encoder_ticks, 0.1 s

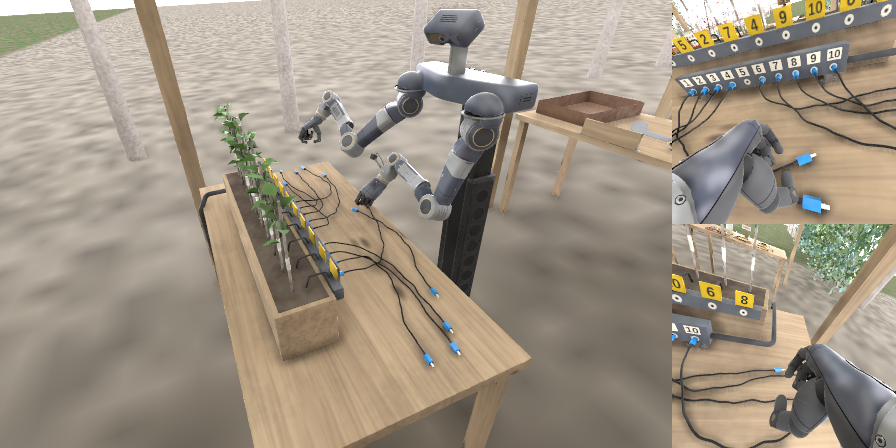R joints 27 56 54 84 -4 -110 -46, 425 -543 218, 11 28 -95, 94 -35 0, 15, tips 17 26 106, 17 68 108, 7 43 74, -10 40 66, -21 39 59. L joints -26 25 -64 88 -20 -94 116, 323 -165 51, 14 -36 -92, -93 -37 0, 16, tips 17 -25 107, 17 -69 108, 6 -43 75, -10 -40 66, -21 -39 60. Torso joints 687. Base. Camera 927 1096 854, -29 -79 -55, -92 38 -5
2359,2691,2661,3002,1997,799,1523,15,17,26,106,17,68,108,7,43,74,-10,40,66,-21,39,59,1752,2330,1325,3052,1817,982,3365,16,17,-25,107,17,-69,108,6,-43,75,-10,-40,66,-21,-39,60,687,0,0,2048

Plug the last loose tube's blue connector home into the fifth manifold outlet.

2359,2691,2661,3001,1997,800,1523,15,17,26,106,17,69,108,7,43,74,-10,40,66,-21,39,59,1750,2332,1326,3045,1819,987,3366,16,17,-25,107,17,-69,108,6,-43,75,-11,-40,66,-21,-39,60,687,0,0,2048
